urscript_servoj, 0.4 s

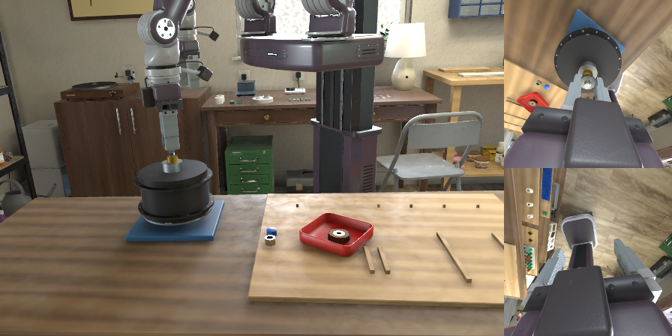R joints -9 10 32 124 0 14 9, 317 -149 247, 0 0 -100, 0 -100 0, 94. L joints 8 37 36 72 1 35 -16, 498 247 185, 0 -1 -100, -14 -99 1, 27. Torso joints 870. Base. Camera 726 1093 412, -41 -85 -32, -89 45 -4
servoj([-0.1551, 0.1691, 0.5618, 2.1637, 0.0003, 0.2471, 0.1548]) # right
rq_move(0) # right
servoj([0.1334, 0.6499, 0.6312, 1.2570, 0.0091, 0.6051, -0.2853]) # left
rq_move(182) # left
set_torso([0.870])
set_base([0.000, 0.000, 0.0000])

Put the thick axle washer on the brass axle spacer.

servoj([0.1343, 0.6950, 0.6405, 1.2344, 0.0110, 0.5707, -0.2877]) # left
rq_move(255) # left
set_base([0.000, 0.000, 0.0001])
